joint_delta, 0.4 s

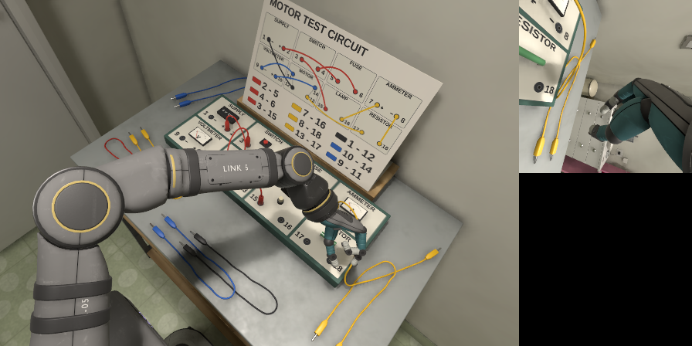R joints -54 60 -67 94 -1 52 34, 493 -96 135, -46 -50 -74, 73 -68 0, 13, tips 12 22 104, 13 57 105, 6 37 62. Torso joints 542. Base. Camera 220 -93 744, 42 33 -84, 67 -74 4

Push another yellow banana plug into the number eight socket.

R665580522428582673618501t500500500i500499500m500500500 B500500500
